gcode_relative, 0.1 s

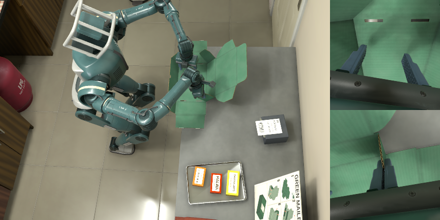R 568 -127 890, 24 -1 -97, 1 -100 1, 2. L 476 52 857, 0 1 -100, 97 -22 0, 70. Base. Camera 655 -1036 2591, -15 43 -89, 99 9 -12

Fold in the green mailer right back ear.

T1 G91 G1 X-3.7 Y0.3 Z-1.5 A-0.1 B-2.8 C-0.2 S0.0
